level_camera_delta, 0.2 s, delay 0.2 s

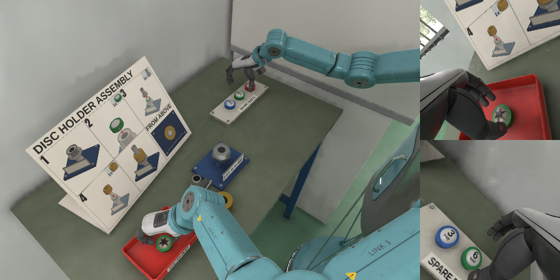R 111 685 884, 1 100 0, -82 1 57, 71, tips 15 4 124, 21 90 126, 4 90 125. L -119 712 308, 0 100 0, 100 0 -5, 41, tips 15 -19 124, 22 -75 125, 3 -75 125. Camera 1607, 0 75 66, 100 0 0

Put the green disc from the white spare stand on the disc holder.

R500515499500500500484t500508500i500494500m500495500 L518421531500514500518t500509500i500491500m501491500
